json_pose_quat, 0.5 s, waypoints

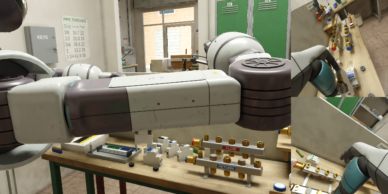R 811 -330 1181, 0 -1 -100, 100 0 0, 119, tips 21 -14 152, 30 130 154, 6 130 155. L 724 36 1046, -1 1 -100, -51 86 1, 22, tips 22 -30 153, 23 -89 154, 9 -56 79. Base. Camera -168 -745 1421, 75 64 -19, 64 -77 -5
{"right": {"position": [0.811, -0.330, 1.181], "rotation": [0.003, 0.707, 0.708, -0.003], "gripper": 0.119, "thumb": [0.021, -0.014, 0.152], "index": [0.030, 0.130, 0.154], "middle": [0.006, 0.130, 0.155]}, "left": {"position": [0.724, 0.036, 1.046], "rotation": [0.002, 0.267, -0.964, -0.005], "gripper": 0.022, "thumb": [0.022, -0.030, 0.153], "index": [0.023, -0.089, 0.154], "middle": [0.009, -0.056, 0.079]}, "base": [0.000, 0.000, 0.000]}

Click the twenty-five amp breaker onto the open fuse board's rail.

{"right": {"position": [0.811, -0.331, 1.182], "rotation": [0.004, 0.707, 0.708, -0.002]}, "left": {"position": [0.724, 0.096, 1.026], "rotation": [0.001, 0.532, -0.847, -0.003], "gripper": 0.006, "thumb": [0.025, -0.053, 0.147], "index": [0.025, -0.067, 0.149], "middle": [0.009, -0.056, 0.078]}}
